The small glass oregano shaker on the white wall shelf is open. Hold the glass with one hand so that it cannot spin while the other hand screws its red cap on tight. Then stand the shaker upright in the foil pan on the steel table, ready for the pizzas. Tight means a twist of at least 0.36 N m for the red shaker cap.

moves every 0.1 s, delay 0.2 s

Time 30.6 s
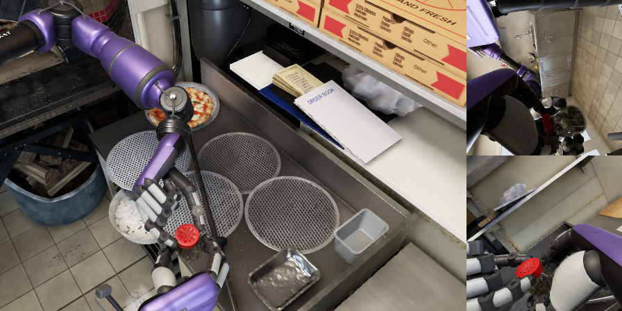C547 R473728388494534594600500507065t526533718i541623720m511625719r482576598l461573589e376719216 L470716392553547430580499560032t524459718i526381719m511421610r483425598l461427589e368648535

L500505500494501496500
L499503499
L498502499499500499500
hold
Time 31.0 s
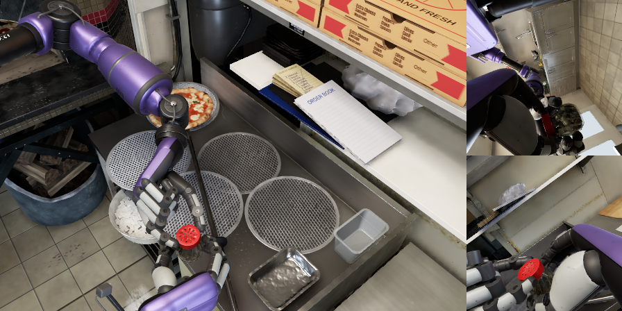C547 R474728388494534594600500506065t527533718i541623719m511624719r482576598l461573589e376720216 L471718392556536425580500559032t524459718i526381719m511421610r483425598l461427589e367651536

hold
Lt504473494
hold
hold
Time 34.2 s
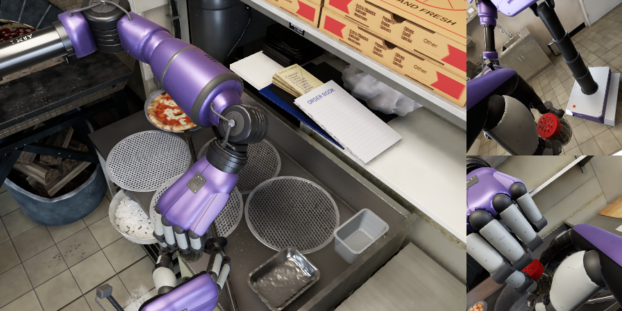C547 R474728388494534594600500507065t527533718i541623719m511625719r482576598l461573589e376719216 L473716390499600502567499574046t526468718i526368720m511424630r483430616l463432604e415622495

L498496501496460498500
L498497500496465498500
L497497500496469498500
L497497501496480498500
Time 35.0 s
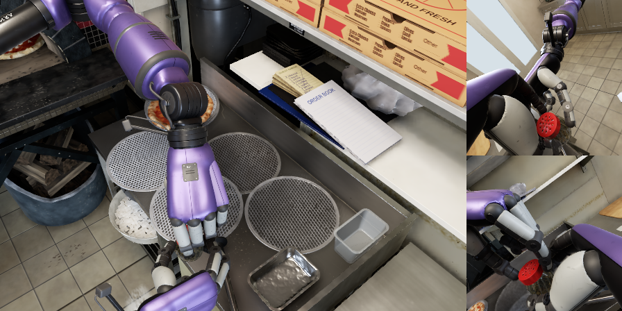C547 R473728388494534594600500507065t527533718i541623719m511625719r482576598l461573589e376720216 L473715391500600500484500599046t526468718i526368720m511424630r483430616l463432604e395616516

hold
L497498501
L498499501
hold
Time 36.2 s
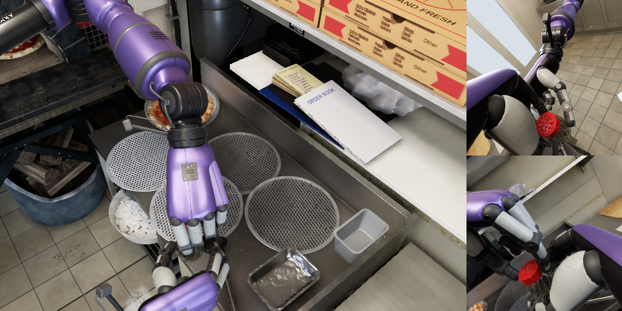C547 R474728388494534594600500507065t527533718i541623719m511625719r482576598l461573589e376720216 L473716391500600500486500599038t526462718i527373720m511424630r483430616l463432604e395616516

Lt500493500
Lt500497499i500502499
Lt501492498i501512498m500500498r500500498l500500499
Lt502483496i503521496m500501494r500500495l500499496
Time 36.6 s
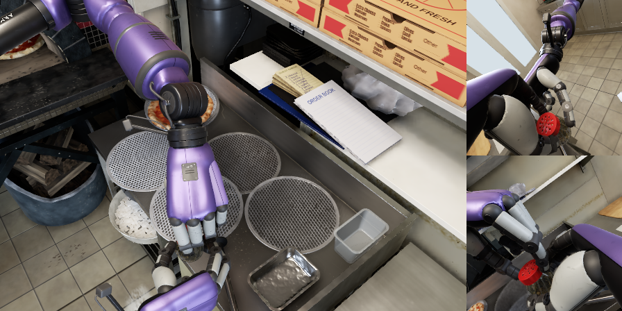C547 R474728388494534594600500507065t527533718i541623719m511625719r482576598l461573589e376719216 L473716391500600500486500599032t526456718i526373720m511424630r483430616l463432604e395616516

Lt502474494i503528494r500500495l501499495
Li503526494m500500494r500500495l502499496
Lm500500494r500500495l501499496
Lm500500494r500499495l501499496
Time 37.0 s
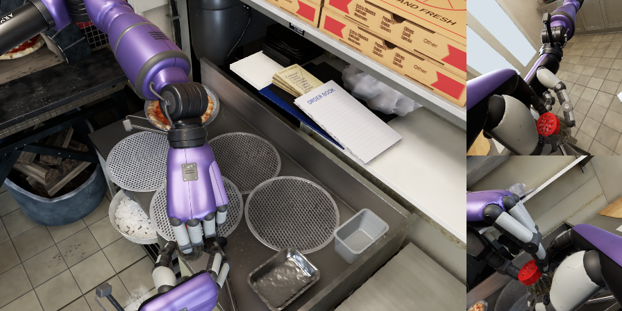C547 R474728388494534594600500507065t527533718i541623719m511625719r482576598l461573589e376719216 L473716391500600500486500599029t526456718i527377719m511424624r483430611l463431600e395616516

Lm500500495r500499495l500499496
Lm500500495r499499495l500499496
Lm500500495r499499495l500499496
L499499500500504500500m500499495r499499495l500499496
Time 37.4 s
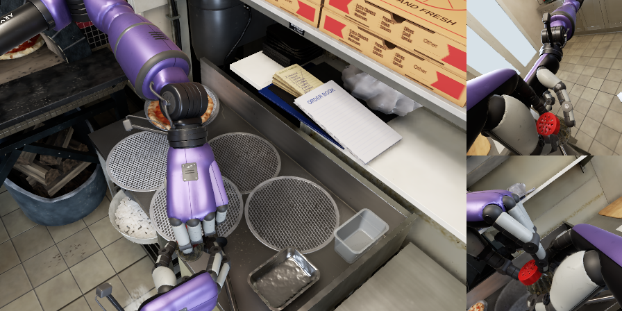C547 R474728388494534594600500507065t527533718i541623719m511625719r482576598l461573589e377719216 L473716391500600500486500599029t526456718i527376719m511424617r483429605l463429595e395616516

L499499500500514500500
L499499500500525500500m500498497r500498497l500498498
Rt501526495m499486495 L499499500500533500500
L499500499501537501500e545510454
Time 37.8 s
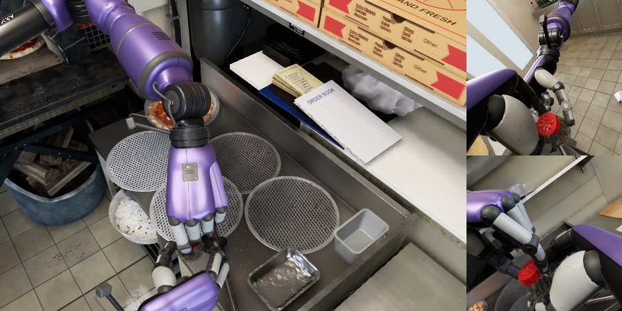C547 R474728388494534594600500506065t527533718i541623719m511625719r482576598l461573589e376720216 L473716391501600500500500600030t527456718i526376719m511423612r483428600l462428590e399619513

L499500499502540501500m500499499r499497499l500500499
L500500498502545501500
L499499498503549501500
L499500498504551501500
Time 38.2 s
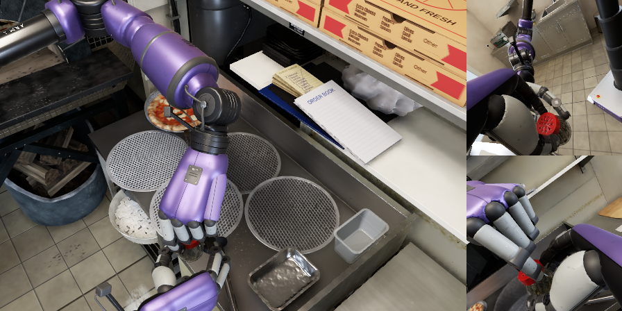C547 R474728388494534594600500506064t527533718i541623719m511624719r482576598l461573589e376720216 L473716391502600497554501584031t527456718i526377719m511421610r482426598l461427589e412623499

L499500497505552500500e547502417
L498500497506553499500
L497498497506553499500
L497499497506552499500e526496432
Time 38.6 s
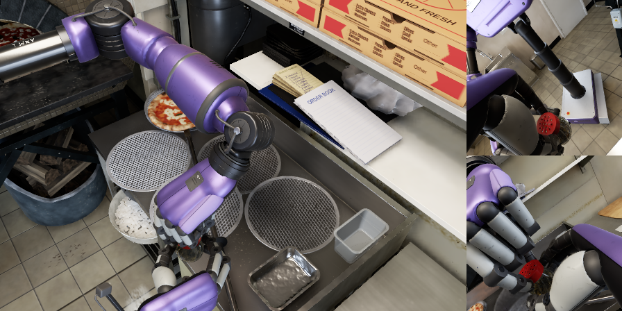C547 R474728388494534594600500506065t527533718i541623719m511624719r482576598l461573589e376720216 L474716391500600495597501523031t527456718i526377719m511421609r482425598l461427589e426623476

Rt501527495i500490498m500488497 L498499497505552499500
L497499498505553499500t496475493r500500499
L497499498505553499500e510492463
L497499499504553498500
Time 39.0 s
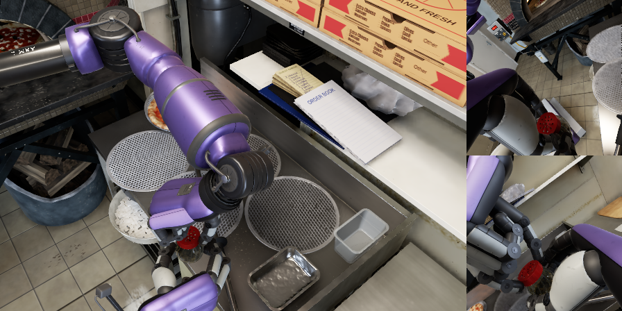C547 R474728388494534594600500506065t526532718i541622719m511624719r482576598l461573589e376720216 L473716390500600496585498447031t529456718i526377719m511421609r482425598l461427589e431620461

L497498499504552498500e502486485
L497498499503552498500
L497498500503552499500
L497498500502551499500
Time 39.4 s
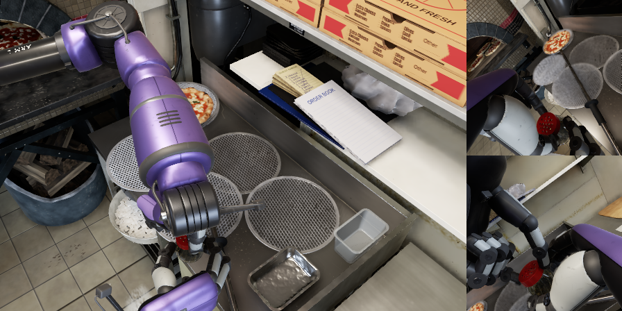C547 R474728388494534594600500507065t525532718i542622719m511624719r482576598l461573589e376720216 L473716390499600498521498402031t528456717i526377719m511421609r482425598l461427589e430612461

L497499501501551498500e487489527
L497499501500551498500
Rt503528495 L496498501500549499500t498475494
L497498501499545499500
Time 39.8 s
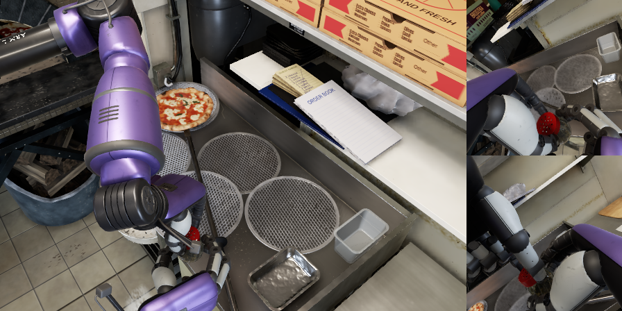C547 R474728388494534594600500507065t525532718i542622719m511624719r482576598l461573589e376719216 L473717390499600500445500417031t527456717i526377719m511421609r482425598l461427589e423606475

L497499502498540499500e472505548
L497499502498534499500
L497499501497529499500
L497499500497524499500
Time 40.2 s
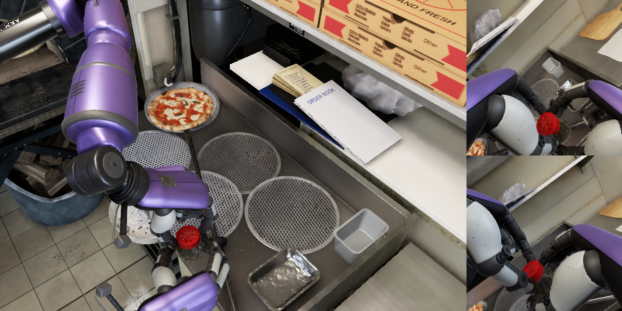C547 R474728388495535594600500506065t527532718i542622719m511624719r482576598l461573589e376720217 L473717390499600503405500467031t529455717i525377719m511421609r482425598l461427589e412606494

L497499500497518499500t493476494i505526494
L497500500497510499500
L497500500t490477494
hold
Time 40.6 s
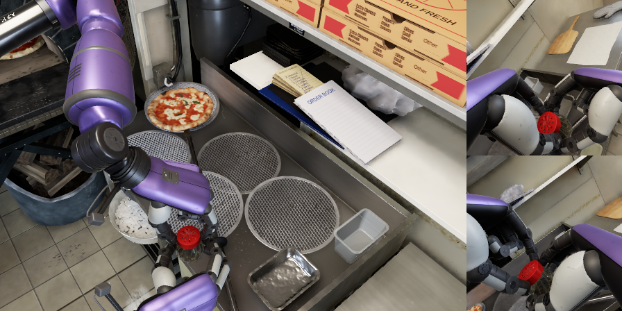C547 R474728388496534594600500504065t528532718i541622719m511623718r482576598l461573589e375722217 L473716391500600502400500497030t532455718i525377719m511421609r482425598l461427589e405609504

hold
Rt500516498i499495499m500494499
Rt500501500i500499500m500499500l500500501 Lt489477494
Rt500499500i500501500m500501500l500500501
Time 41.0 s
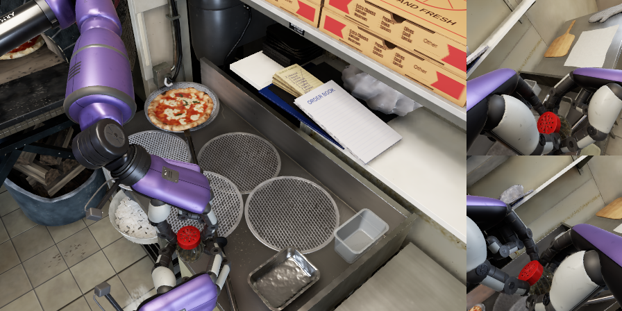C547 R474728388496534594600500504065t528532718i541622719m511623718r482576598l461573589e374722217 L473716390500600500400500497030t532455718i525377719m511421609r482425598l461427589e404609505

Rt500498500i500503500m500503500l501500500
Rt500498500i500504500m500504500l501500500
Rt499495499i500511500m500508500r500499503l501499502 Lt503476494
Rt499489499i500519500m500516501r500496506l501497506
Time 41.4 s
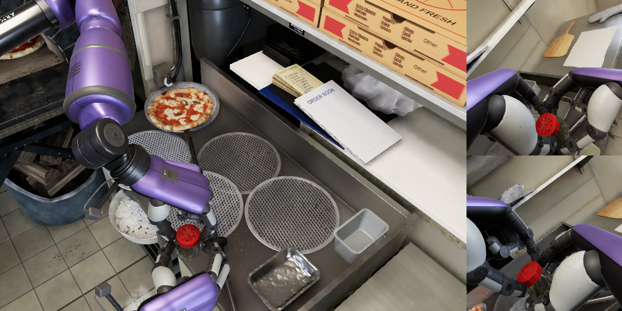C547 R474728388495534594600500506070t528529719i541624719m511625718r482576598l461573589e376720217 L472716390500600500400500498031t519455717i527377719m511421609r482425598l461427589e404609506

Rt499487499i500522500m500519501r500496511l502496509 Lt506476495
Rt499492500i500513500r500499507l501498505
Rm500507500r500500506l501500503 Lt506475494
Rr500500504l501500503
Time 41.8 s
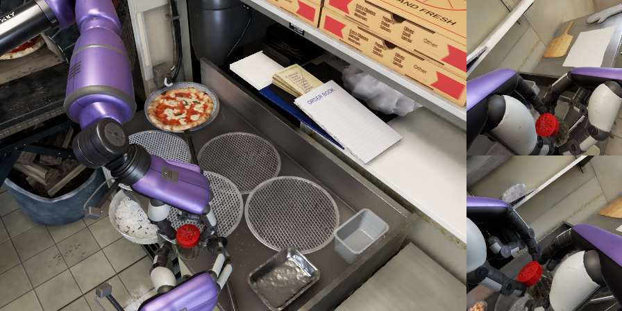C547 R474728388494534594600500506102t527517718i541646719m511644719r482572607l462569597e376720216 L472717390500600500400500499031t520456717i527377719m511421609r482425598l461427589e403609506

Rl501500503
Rr500500504l501500503
Rr500499503l500500503
hold
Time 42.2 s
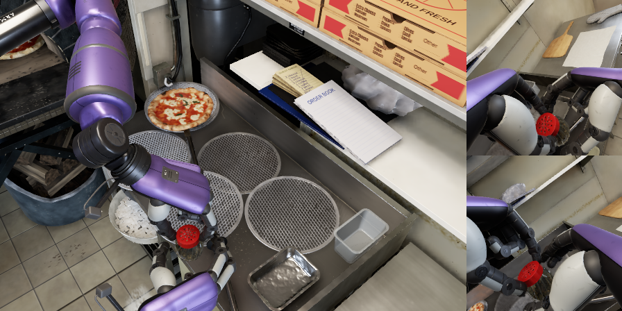C547 R474728388494534594600500507106t526516718i541648719m511648719r483572612l462569600e376719216 L472717390500600500400500499031t522456717i527377719m511421609r482425598l461427589e403609506

Rr500499502l501499502 Lt505475494i503525494
R498499498l501499502 L498498502
R498499493 L498499506
R498499485 L498500512
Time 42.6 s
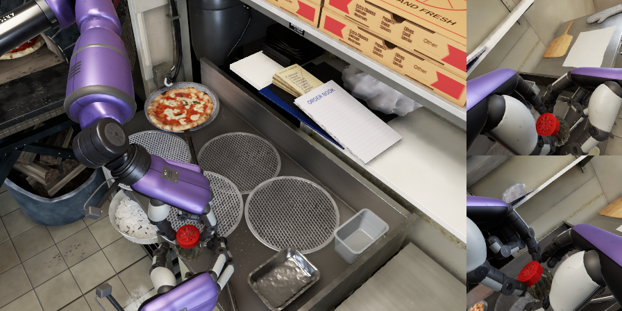C547 R474728388494534594600500507106t526516718i541648719m511648719r483571615l462569603e376719216 L472717390500600500400500499031t523456717i527377719m511421609r482425598l461427589e403609506

R499500479 L500502518500499500500e497502503
R499500478 L506506520500496500500e500504501
R498499483 L516512517500493500500
R498500490 L525520512500491500500
